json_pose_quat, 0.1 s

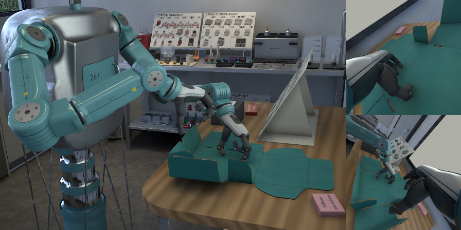R 508 -138 184, 10 26 -96, 60 76 26, 73, tips 14 -5 124, 19 102 125, 4 64 117. L 568 35 9, -9 -25 -97, -94 35 -1, 38, tips 15 -10 114, 15 -84 116, 6 -43 74. Base. Camera 830 -1115 539, -35 88 -31, 93 36 -5
{"right": {"position": [0.508, -0.138, 0.184], "rotation": [0.005, 0.321, 0.937, 0.139], "gripper": 0.073, "thumb": [0.014, -0.005, 0.124], "index": [0.019, 0.102, 0.125], "middle": [0.004, 0.064, 0.117]}, "left": {"position": [0.568, 0.035, 0.009], "rotation": [0.106, 0.565, -0.815, 0.078], "gripper": 0.038, "thumb": [0.015, -0.010, 0.114], "index": [0.015, -0.084, 0.116], "middle": [0.006, -0.043, 0.074]}, "base": [0.000, 0.000, 0.000]}

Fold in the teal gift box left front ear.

{"right": {"position": [0.510, -0.138, 0.183], "rotation": [0.004, 0.321, 0.937, 0.139], "gripper": 0.096, "thumb": [0.017, -0.011, 0.123], "index": [0.021, 0.105, 0.124], "middle": [0.004, 0.105, 0.125]}, "left": {"position": [0.566, 0.036, -0.007], "rotation": [0.108, 0.564, -0.815, 0.074], "gripper": 0.024, "thumb": [0.013, -0.016, 0.115], "index": [0.015, -0.083, 0.117]}, "base": [0.000, 0.000, 0.001]}
